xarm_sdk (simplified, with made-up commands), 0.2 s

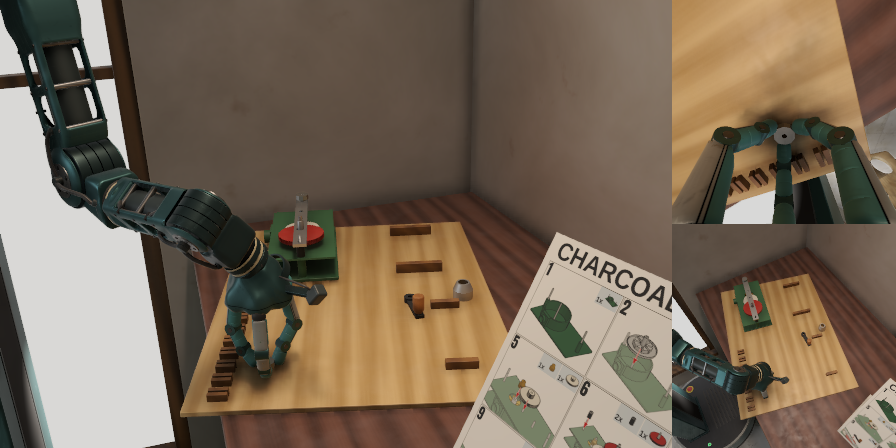R 327 -247 24, 0 0 -100, -94 -33 0, 22, tips 0 -18 153, 17 10 153, -17 10 153. Base. Camera 241 -1107 562, 21 91 -37, 97 -25 -5
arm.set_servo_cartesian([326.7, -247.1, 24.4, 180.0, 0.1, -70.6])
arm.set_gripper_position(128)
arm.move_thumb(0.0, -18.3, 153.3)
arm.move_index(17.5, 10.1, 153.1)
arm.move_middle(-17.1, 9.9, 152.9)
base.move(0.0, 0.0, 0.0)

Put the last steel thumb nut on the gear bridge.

arm.set_servo_cartesian([326.6, -246.0, 24.5, 179.9, 0.1, -70.3])
arm.set_gripper_position(34)
arm.move_thumb(0.0, -10.4, 149.2)
arm.move_index(7.0, 4.6, 147.6)
arm.move_middle(-7.6, 4.4, 147.3)
